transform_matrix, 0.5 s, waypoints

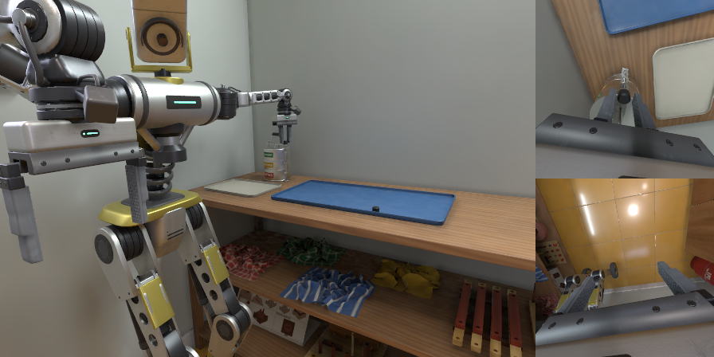R 377 -413 212, 0 0 -100, 0 -100 0, 110. L 3 728 202, 0 1 -100, -48 -87 -1, 29. Base. Camera 723 -592 332, -52 83 -20, 85 52 -4
right matrix: 1.000 0.000 0.000 0.377 0.000 -1.000 0.000 -0.413 0.000 0.000 -1.000 0.212; gripper: 0.110
left matrix: 0.875 -0.485 0.002 0.003 -0.485 -0.875 0.009 0.728 -0.002 -0.009 -1.000 0.202; gripper: 0.029
base: 0.000 0.000 0.000

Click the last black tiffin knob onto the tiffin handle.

left matrix: 0.960 -0.280 0.019 0.072 -0.281 -0.959 0.032 0.685 0.009 -0.036 -0.999 0.202
